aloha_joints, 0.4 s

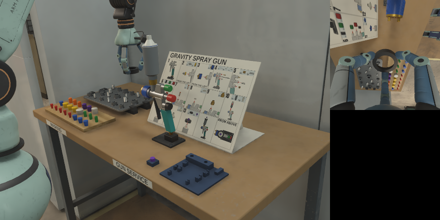R joints -12 20 93 -2 58 -140, 489 105 1013, 1 1 -100, -89 45 0, 53, tips 0 -34 146, 30 17 146, -31 18 146. Torso joints 260. Base. Camera -192 -827 1268, 63 70 -35, 72 -69 -7
[-0.210, 0.354, 1.621, -0.033, 1.011, -2.445, 0.37, 0.000, -0.034, 0.146, 0.030, 0.017, 0.146, -0.031, 0.018, 0.146, 0.260, 0.000, 0.000, 0.000]

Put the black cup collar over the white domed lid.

[-0.117, 0.249, 1.479, -0.013, 1.264, -2.585, 0.27, 0.000, -0.022, 0.143, 0.014, 0.009, 0.141, -0.015, 0.008, 0.141, 0.260, 0.000, 0.000, 0.000]
